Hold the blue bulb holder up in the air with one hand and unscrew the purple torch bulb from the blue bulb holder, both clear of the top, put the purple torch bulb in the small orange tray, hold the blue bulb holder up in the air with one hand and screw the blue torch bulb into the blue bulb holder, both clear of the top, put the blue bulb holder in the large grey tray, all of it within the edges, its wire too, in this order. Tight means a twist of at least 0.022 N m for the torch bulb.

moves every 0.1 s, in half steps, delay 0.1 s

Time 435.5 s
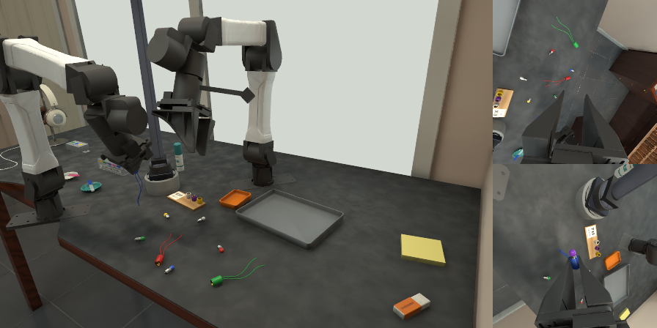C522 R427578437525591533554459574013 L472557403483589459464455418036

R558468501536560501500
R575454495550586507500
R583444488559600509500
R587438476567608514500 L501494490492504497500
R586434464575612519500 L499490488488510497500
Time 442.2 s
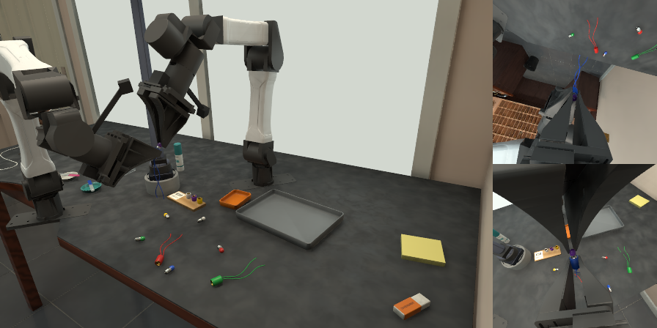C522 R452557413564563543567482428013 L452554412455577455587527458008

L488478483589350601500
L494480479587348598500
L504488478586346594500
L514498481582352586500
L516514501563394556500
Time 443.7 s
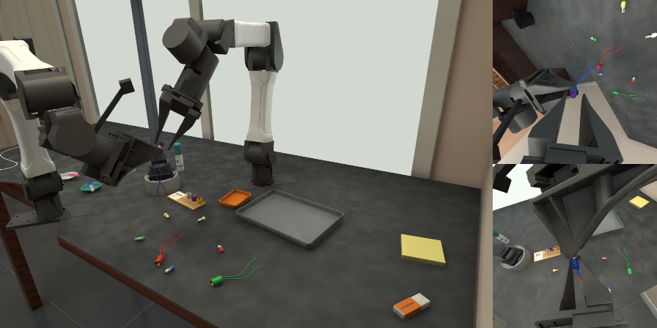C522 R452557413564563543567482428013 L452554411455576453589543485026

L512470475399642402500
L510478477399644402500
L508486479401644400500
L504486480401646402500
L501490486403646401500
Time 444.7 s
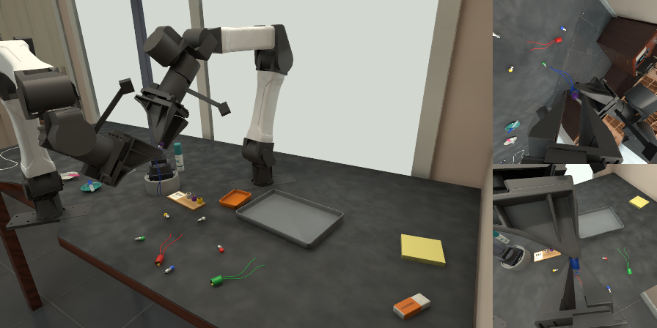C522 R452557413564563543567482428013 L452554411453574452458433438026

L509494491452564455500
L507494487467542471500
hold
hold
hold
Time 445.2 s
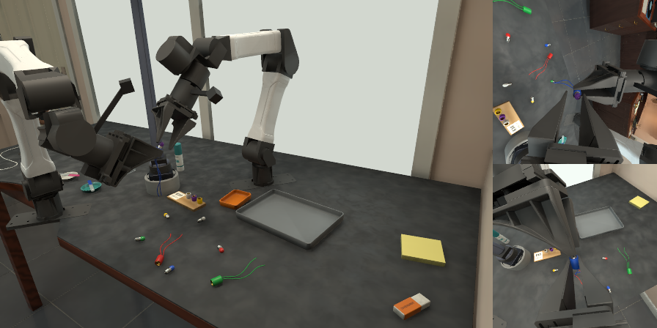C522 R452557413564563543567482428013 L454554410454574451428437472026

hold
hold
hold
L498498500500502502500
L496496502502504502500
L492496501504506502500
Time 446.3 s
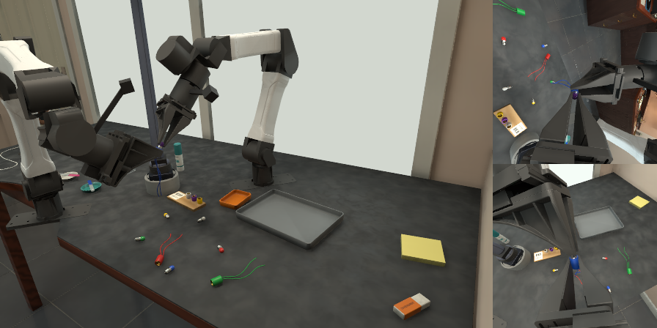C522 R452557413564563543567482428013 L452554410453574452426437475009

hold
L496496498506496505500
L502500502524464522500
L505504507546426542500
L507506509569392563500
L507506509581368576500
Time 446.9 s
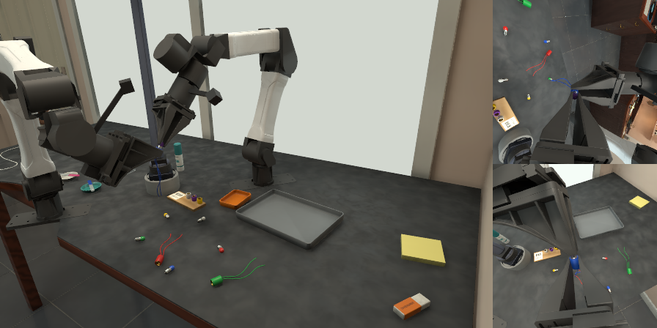C522 R452557413564563543567482428013 L452554411453575453442434453008

L505506511591356585500
L501504512594350589500
L495500512596346593500
L491496509596346593500
L486490503594348597500
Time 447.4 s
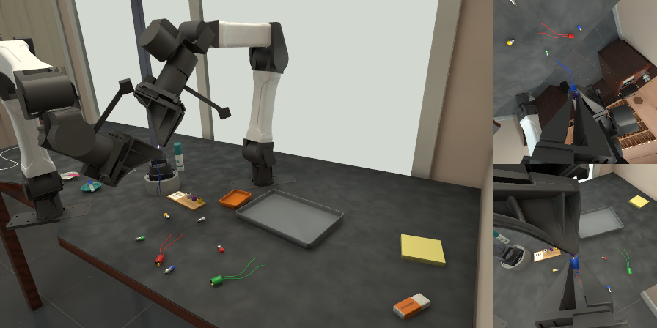C522 R452557413564563543567482428013 L453554411454576454528463411008

L480484496591348599500
L482480494591348601500
L485478493591348601500
L485478489589350599500
L487478485589348599500
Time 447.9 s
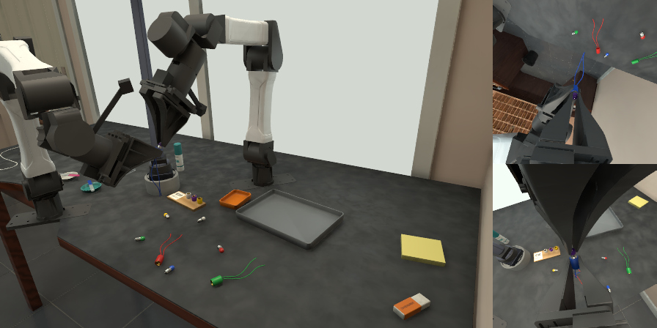C522 R452557412565563543567481428013 L452553411454576455588533466008

L492480481589348599500
L496482480587348598500
L504488480588346596500
L509496485582354588500
L512510503563396558500
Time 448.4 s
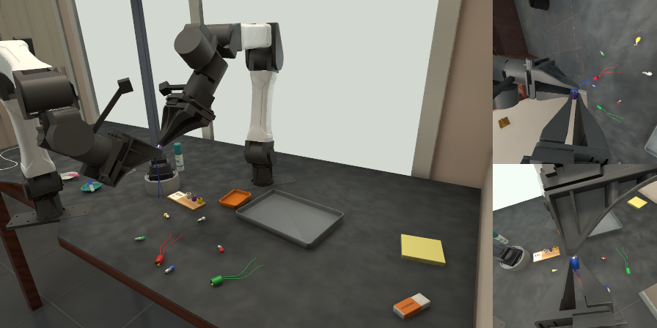C522 R452557412565563543567481428013 L452553411452575455549566557008

L514524521536450521518
L521522512500510482500
L526518496467558449500
L523510490442596428500
L519504486425622415500
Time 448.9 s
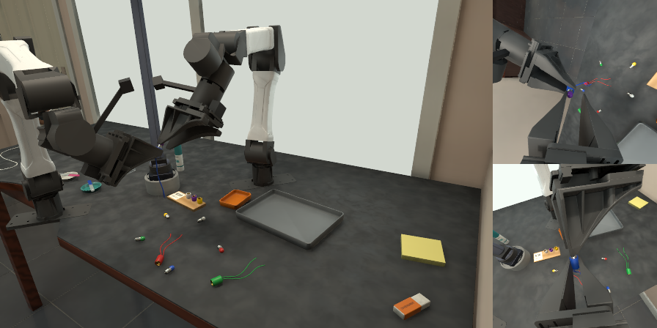C522 R452557413564563543567481428013 L453554411454577456547564561026

L517504492418638408500
L516504495415646402500
L517504493413650400500
L517500488411648399500
L516484479405646399500
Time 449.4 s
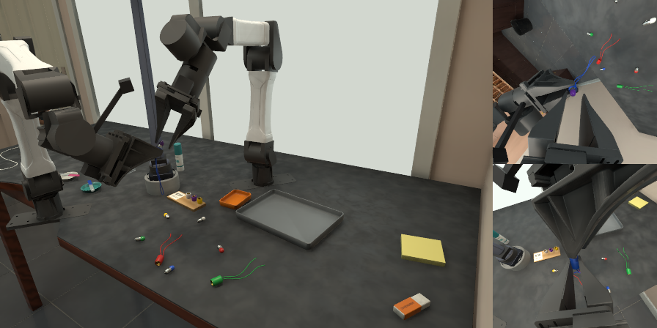C522 R452557413564563543567481428013 L453553410456576453590537475026

L512470475399642402500
L508476475401644402500
L506486478403646401500
L502488482403646401500
L501490486401646400500
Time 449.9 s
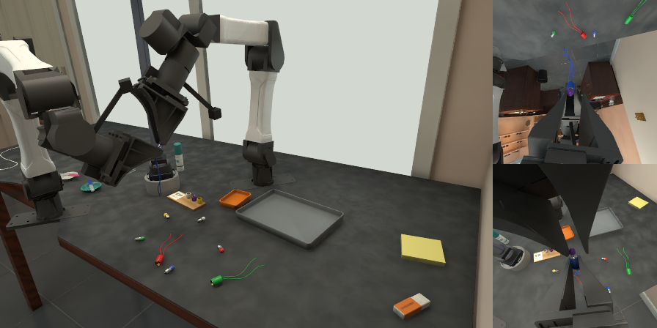C522 R452557413564563544567481428013 L453552409454574451540467414026

L497488488403646401500
L493486489404644405500
L495486488412632414500
L501490490421616424500
L505492490435590438500
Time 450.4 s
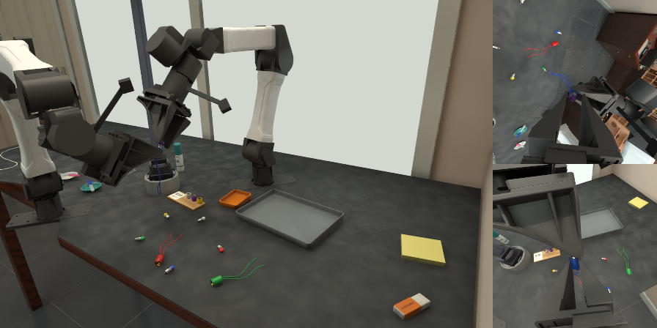C522 R452557413564563544567481428013 L453554410454574452451433444026

L507494491452566455500
L503492490467544471500
hold
L501492492
hold
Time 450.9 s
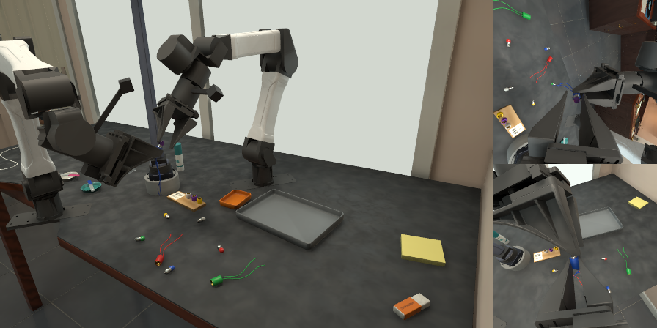C522 R452557413564563544567481428013 L454554409455574450427437473026

hold
L502496500498502500500
L500496502502500498500
L496494504
L491494505502502498482
L492492503
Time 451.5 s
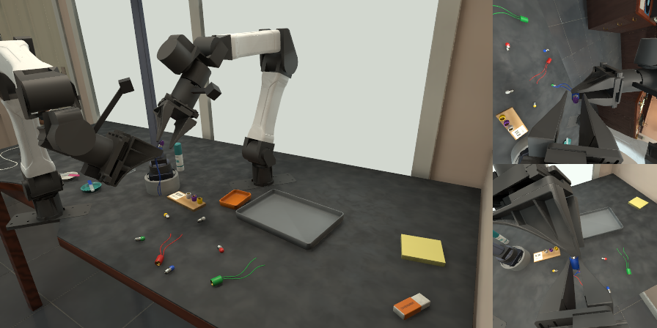C522 R452557413564563544567481428013 L454553409455574451425438475015

hold
L496500504502500498497
hold
L495502506504502498508
hold
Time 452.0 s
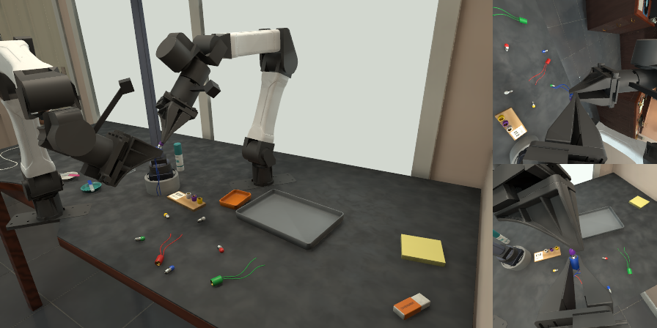C522 R452557413564563544567482428013 L454552409455574450425438476004

hold
L495502506508494503500
L497504510526464522500
L499510514548426547500
L498512518568394567500
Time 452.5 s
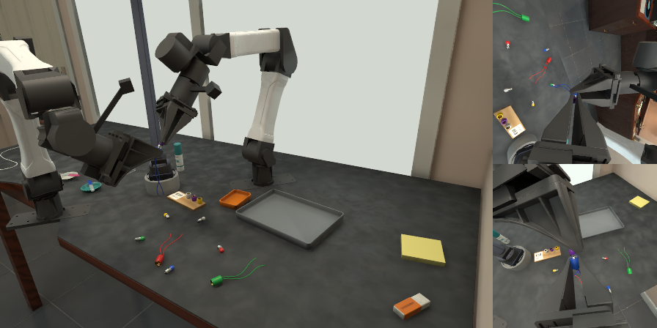C522 R452557413564563544567482428013 L454553409455575451432436465006

L498512520583372582500
L492510519590360591500
L486506519594354595500
L480500516593350599500
L473492514593350603500
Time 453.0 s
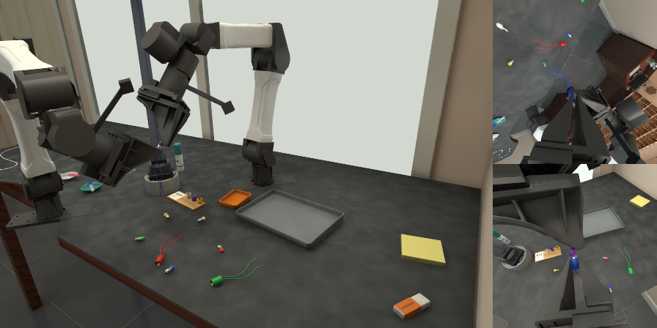C522 R452557413564563544567483428013 L455554410459578452509451413006

L465484505591350605500
L462474495586350608500
L463470489584350608500
L465466485581348606500
L472464479579348604500
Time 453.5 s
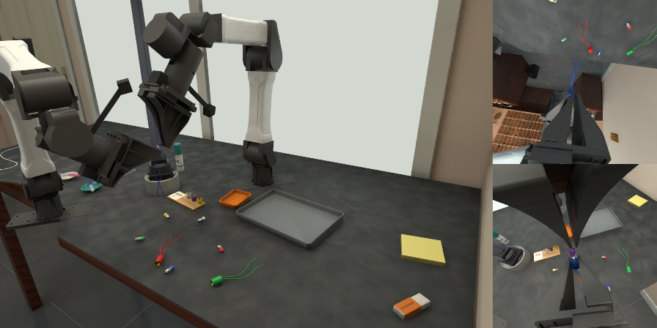C522 R452557412564563543566482427013 L454555412457579457584519450006

L474464474579348602500
L479468470579346602500
L485468466577344601500
L493472465575342597500
L501480470572352591500
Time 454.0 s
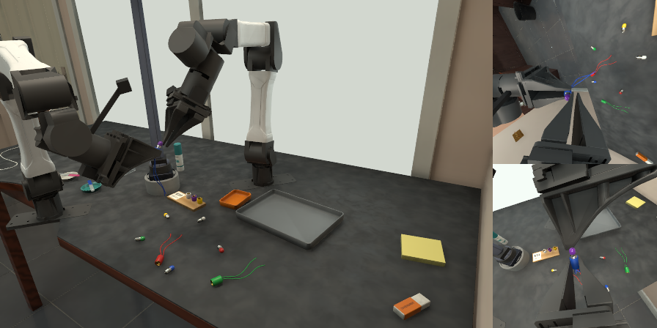C522 R452557412565563543566481427013 L454554411455579457565561545006

L498496498554398563500
L499508516529452529521
L503506506493514489500
L511498491462564458500
L508488475435602438500
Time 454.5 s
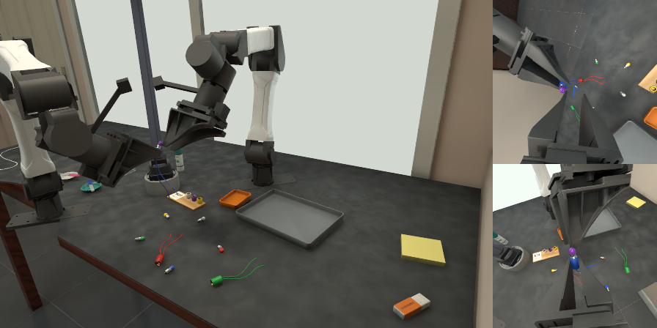C522 R452557412565563543566481427013 L455556413456580458538559572026

L506488476421626422500
L504488476413642418500
L502486476408650413500
L500484476408654411500
L498480476408656411500
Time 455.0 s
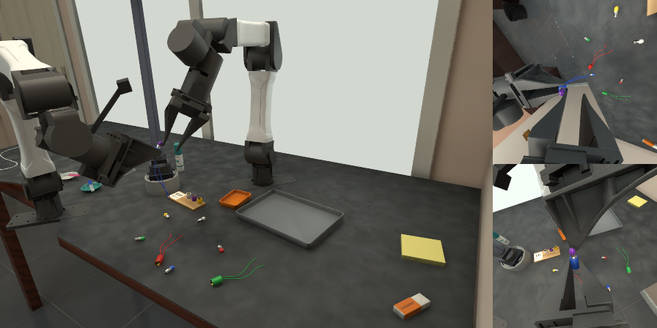C522 R452557412564563544566483427013 L456555411461580455590543497026

L492466473404654411500
L489456471400652412500
L484464474402654411500
L484476480406654409500
L481482486408654409500
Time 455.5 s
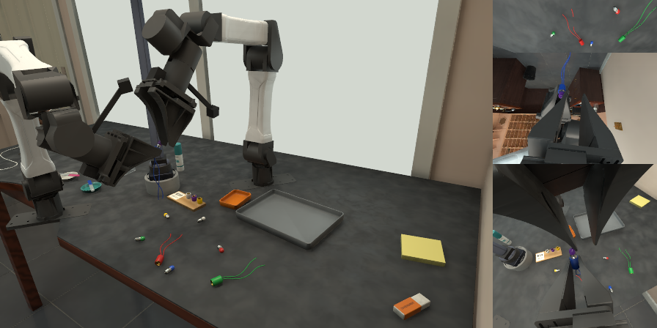C522 R451557413564563545567484428013 L455552408459576449557478421026

L480486494410654407500
L480490500412654406500
L481496506414650404500
L491504509422636408500
L503512510433616416500
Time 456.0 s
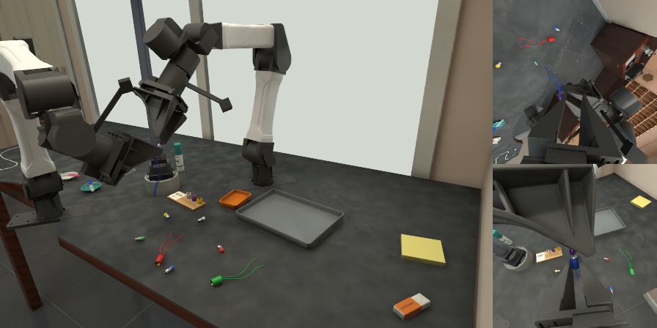C522 R452557413564563545567484428013 L453550407453571447467430437026

L511518509448590431500
L512516505463566448500
L506506503475544468500
hold
hold
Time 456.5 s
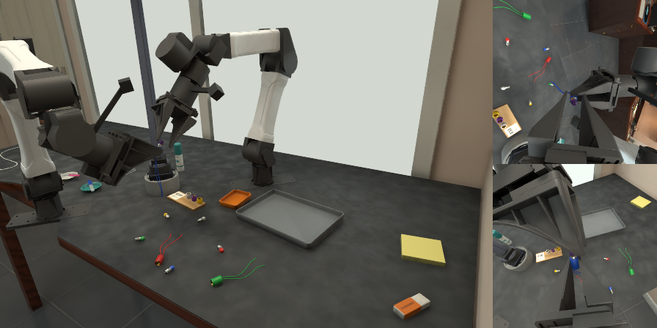C522 R452557413564563545567483428013 L455552408455574449428437472027

L500500502494510495500
hold
hold
hold
hold
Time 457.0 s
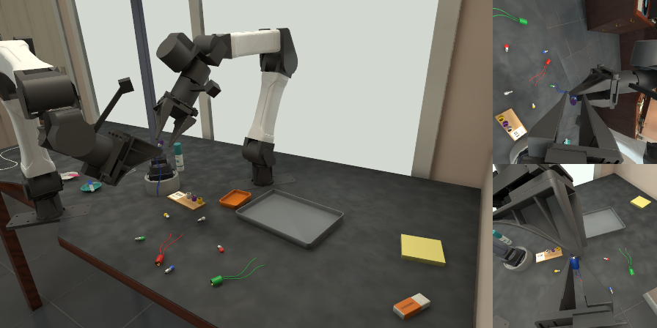C522 R452557413564563545567483428013 L454552408455574449426438476027

hold
hold
hold
hold
hold
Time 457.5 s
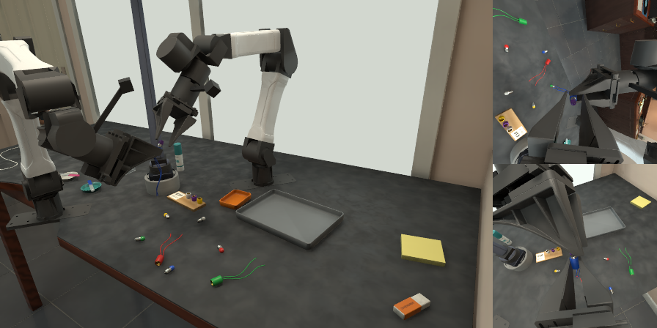C522 R452557413564563545567483428013 L454552408455574449425438476027

hold
hold
hold
hold
hold
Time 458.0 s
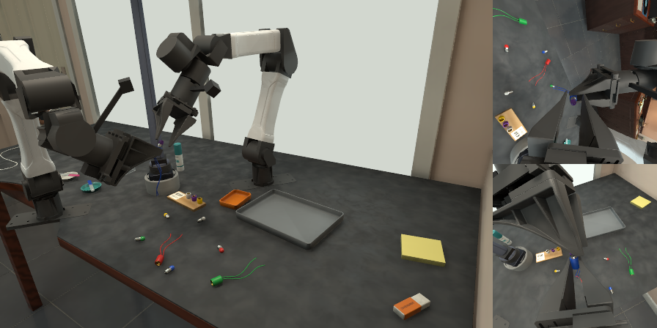C522 R452557413564563545567483428013 L454552408455574449425438476027

hold
L509492509500502502500
L515482513502502504500
L512474523503504506500
L504472526505506509500
L486476519505506509500
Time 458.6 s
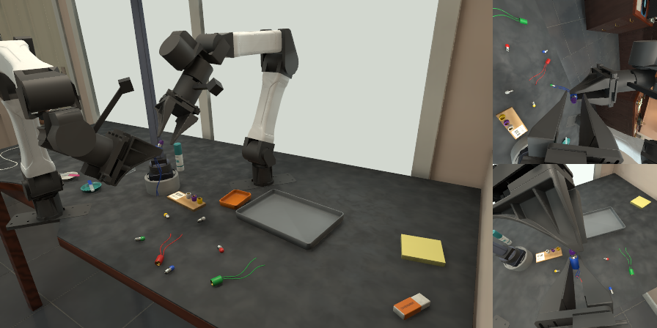C522 R452557413564563545567483428013 L456551410453573450426437476027

L473484508505506509500
L474508502508504505500
L478534500510502499500
L482540500510502499500
L486534501508502499500
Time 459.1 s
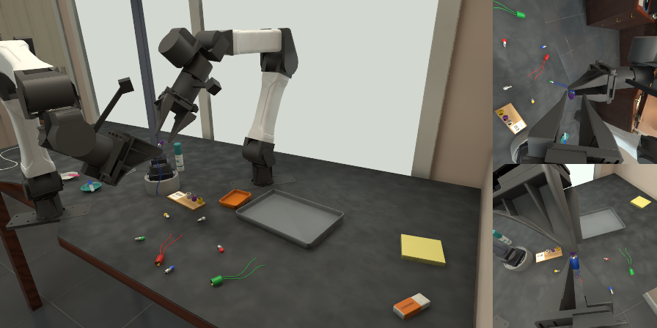C522 R452557413564563545567483428013 L453552410452574454427437475027

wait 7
L498502498500498500500
L502494496498498500500
L500494498498496498500
L496494500498498498481
hold
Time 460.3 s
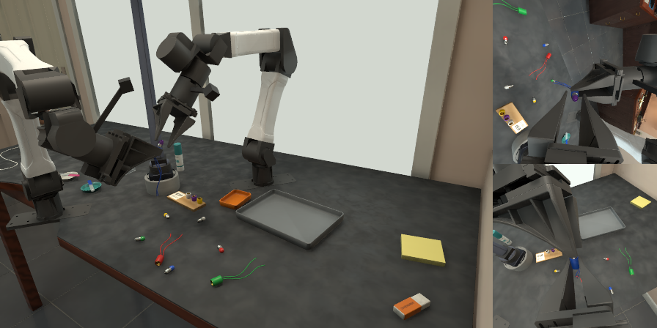C522 R452557413564563545567483428013 L453553410452575454426438474027

hold
hold
L498496500506492503500
L502500504524460520497
L503504510548424543500
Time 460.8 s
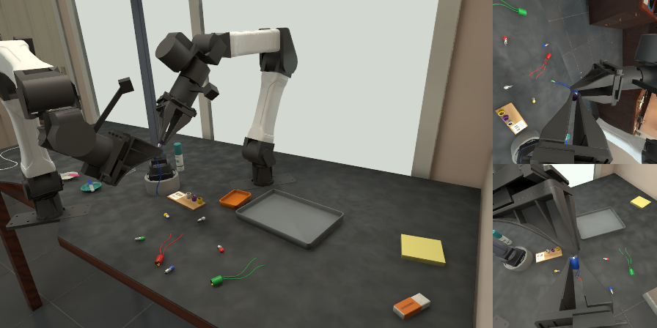C522 R452557413564563545567483428013 L453553411453575454427437472008

L503508514569390563500
L500508518583370576500
L496506520591358585500
L492504517596352589500
L486500517598348591500
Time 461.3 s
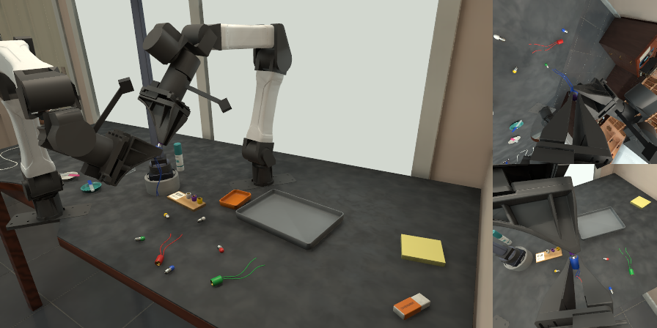C522 R452557413564563545567483428013 L453554411455577454490445417008

L481494514598348595500
L476488504596348597500
L472482495593348599500
L474478494591348599500
L477476492591348599500
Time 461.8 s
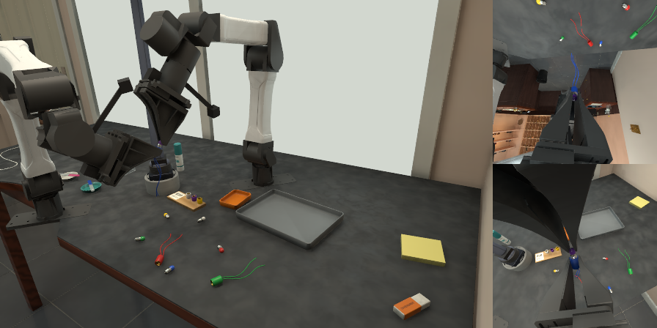C522 R452557413564563544567483428013 L453553412454578457575507434008

L479474490590348597500
L483476486590348597500
L488478483590348595500
L494480479588348594500
L502486480588346592500
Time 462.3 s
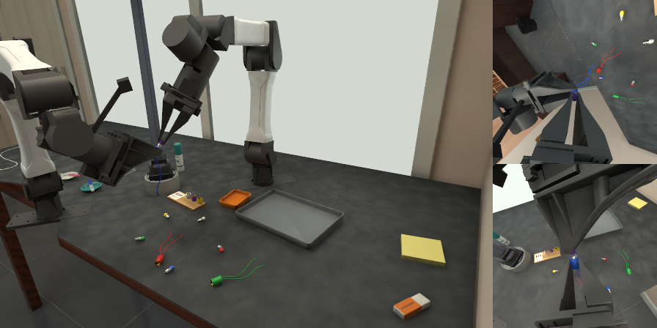C522 R452557412565562544567482428013 L452552412452577458575561526008

L510494483585352584500
L512510505565394554500
L514522523538448520518
L519522514500510482500
L524518498466560451500
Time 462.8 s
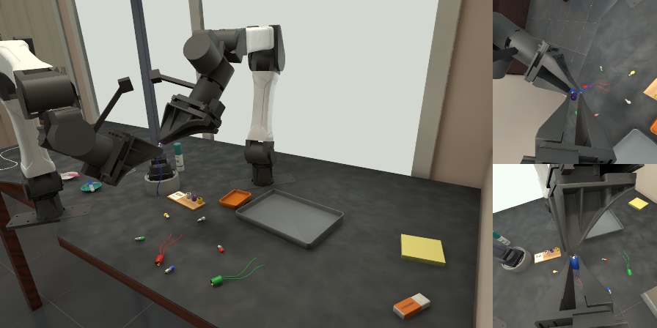C522 R452557413565562544567482428013 L452553413451577458529560575026

L521512490440598432500
L517506488425624419500
L515506491416640412500
L514506495412648408500
L515504493410652405500
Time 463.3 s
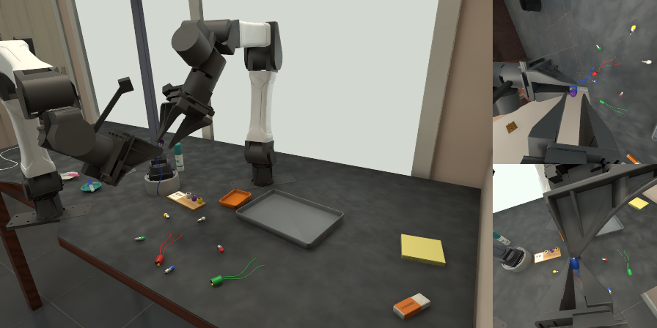C522 R452557413565562544567482428013 L453553411455577456581556515026

L517500488408650403500
L516484481402648405500
L510470475398646406500
L508476477398646406500
L508486479400646406500
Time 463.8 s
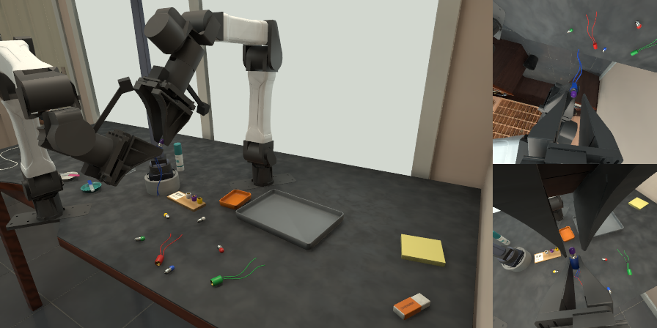C522 R452557413565562544567482428013 L452552410455576454570498428026

L504486482400648406500
L501490486402648407500
L495488488402648407500
L489486489402646411500
L491488493409636417500
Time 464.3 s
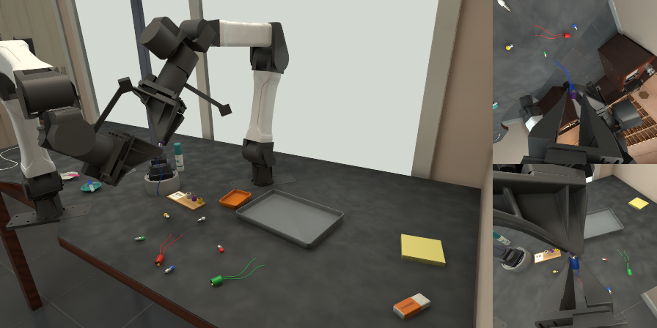C522 R452557413565562544567482428013 L453553411453575454482441421026

L496490496418620428500
L503492492435592442500
L507492491452566457500
L505492490466542473500
L505492488
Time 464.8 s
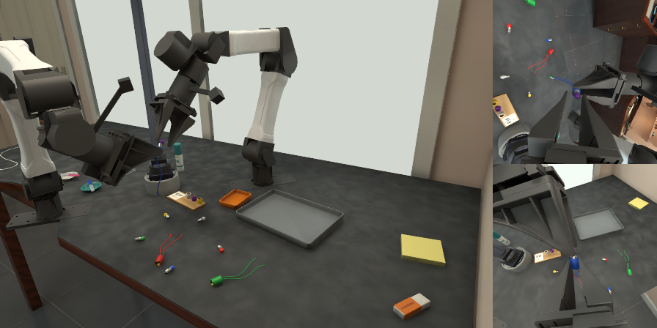C522 R452557413565562544567482428013 L454553411453575454430436467026

hold
hold
hold
hold
hold
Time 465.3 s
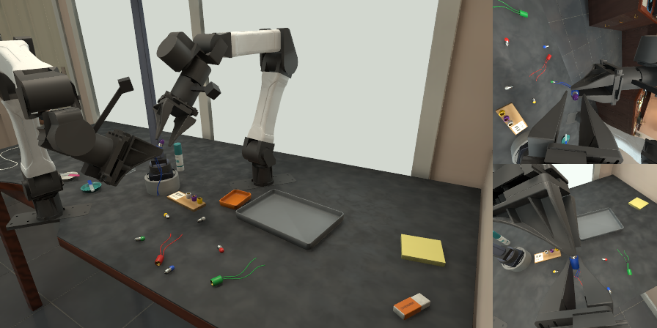C522 R452557413565562544567482428013 L454553410453575453426438474026

L504496496498500498500
L506494497
L502494496500500496500
L500492496500500496482
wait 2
L502494496500500498497
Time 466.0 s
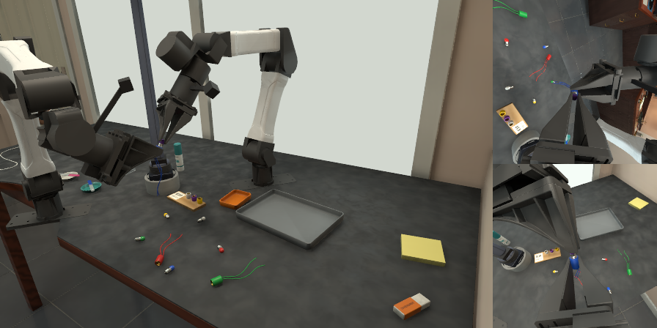C522 R452557413565562544567482428013 L453552410454575453426438474009

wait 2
L502496498504494502500
L504500502522462520500
L505504509546424542500
L505506512569390563500
L505508512581368576500
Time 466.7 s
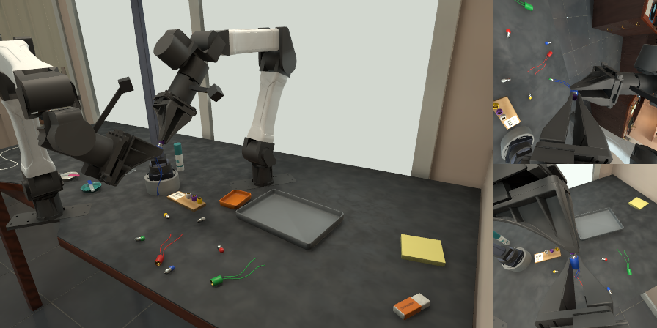C522 R452557413565562544567482428013 L453553410454576454441435452008

L501506514589356584500
L497502514592350589500
L491498513594346591500
L485494509594346593500
L480488500594346597500
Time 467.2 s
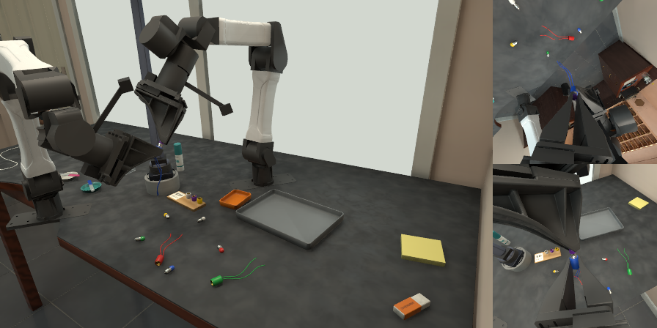C522 R452557413565562544567482428013 L454553411456578455528465411008

L476480494589346599500
L477478490589348599500
L479474488588348596500
L483474484588348596500
L486474481588346596500
